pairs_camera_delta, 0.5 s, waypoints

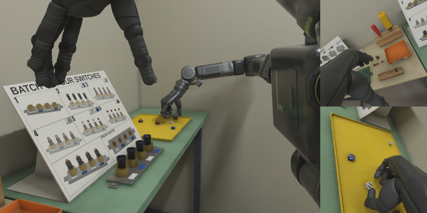R 52 58 1182, 2 98 22, -86 13 -49, 14, tips 17 27 106, 17 67 108, 6 44 75, -10 40 66, -21 39 60. L -72 -38 315, 2 97 22, 99 1 -13, 96, tips 15 12 123, 21 -106 124, 4 -106 125, -13 -107 122, -28 -104 102. Base. Camera 343, -2 -98 -22

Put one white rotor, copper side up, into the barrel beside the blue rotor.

R: position x=+0 y=+2 z=+0 rotation rx=-0.3 ry=-13.9 rz=-3.2 thumb thumb_x=+0 thumb_y=+0 thumb_z=+0 index index_x=+0 index_y=-1 index_z=+0 middle middle_x=+0 middle_y=+0 middle_z=+0 ring ring_x=+0 ring_y=+0 ring_z=+0 little little_x=+0 little_y=+0 little_z=+0 | L: position x=+0 y=+0 z=+0 rotation rx=+0.0 ry=+0.0 rz=-0.1 | base forward=+0 left=+0 turn_left=+0.0
